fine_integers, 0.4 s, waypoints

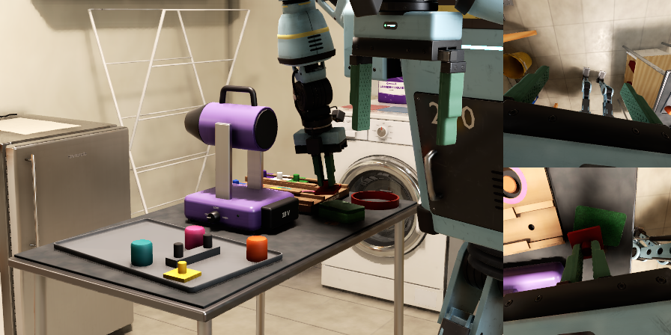R -61 -526 91, -18 5 -98, -42 90 12, 15. L 526 215 359, 0 0 -100, 0 -100 0, 110. Base. Camera 1165 781 483, -60 -78 -20, -79 61 0
-6053,-52639,9119,6523,-28960,-1325,1464,52614,21492,35928,31406,22,61,11000,0,0,0

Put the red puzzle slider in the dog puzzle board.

-7199,-60131,8753,5852,-29432,426,871,52598,21492,35953,31412,23,73,11000,1,6,3
